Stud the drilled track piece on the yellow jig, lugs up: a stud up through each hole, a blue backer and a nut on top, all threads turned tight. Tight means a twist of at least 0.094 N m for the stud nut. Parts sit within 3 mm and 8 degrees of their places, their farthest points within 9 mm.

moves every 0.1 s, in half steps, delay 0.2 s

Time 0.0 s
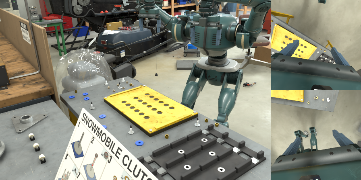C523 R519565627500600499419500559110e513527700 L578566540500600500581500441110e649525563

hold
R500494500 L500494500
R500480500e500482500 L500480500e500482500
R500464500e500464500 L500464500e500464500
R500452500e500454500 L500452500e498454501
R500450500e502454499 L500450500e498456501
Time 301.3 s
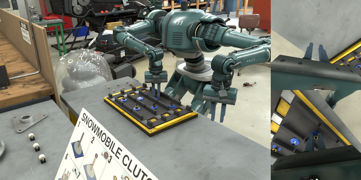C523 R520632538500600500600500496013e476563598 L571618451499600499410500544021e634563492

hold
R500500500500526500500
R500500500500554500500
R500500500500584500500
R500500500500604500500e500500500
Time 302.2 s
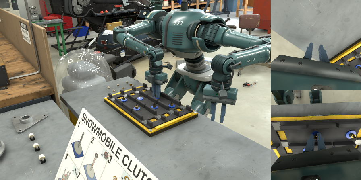C523 R520632538500600499562500421012e476563598 L571618451499600499410500544021e634564492

R500500500500616500500
R500500500500614500500e500498500
R500500500499614498500
R500500500499616498500e500500500
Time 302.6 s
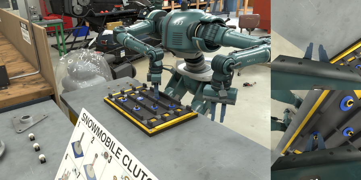C523 R520632538500600499483499401012e476563598 L571618451499600499410500544021e634564492

R500500500502616499500
R500500500502616499500e500496500
R500500500500614500500
R501500502500614500500
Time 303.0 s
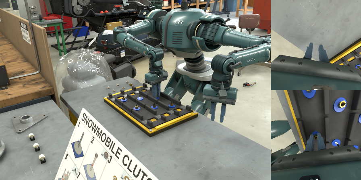C523 R520632538500600500416500446012e477563598 L571618451499600499410500544021e634563492

R501500502499614498500
R501500502499616498500e500502500
R501500502500616500500
R501500502500614500500e500500500
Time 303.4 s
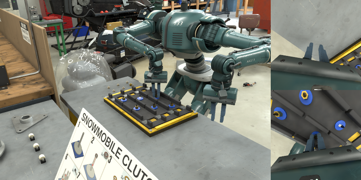C523 R520632538500600499401500516012e476564598 L571618451499600499410500544021e634564492

R501500502501614497500
R501500502501612497500e498498501
R501500502500596500500
R500500500500574500500
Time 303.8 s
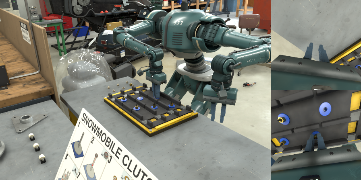C523 R520632538500600499454501589012e476564598 L571618451499600499410500544021e634564492

R500500500500544500500
hold
hold
hold
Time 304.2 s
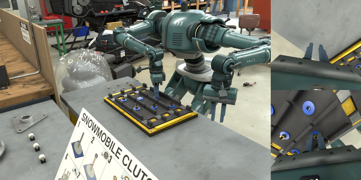C523 R520632538500600499496501600014e476564598 L571618451499600499410500544021e635564492

R500500500500500500510
R500500500500500500507
hold
hold
hold
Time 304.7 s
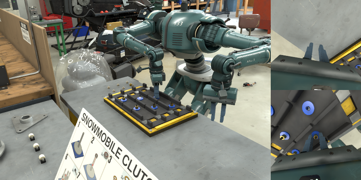C523 R520632538500600499496501600024e476564598 L571618451499600499410500544021e634564492

hold
R500488500
R499476503
R495464507500494500500
R489462519500484500500
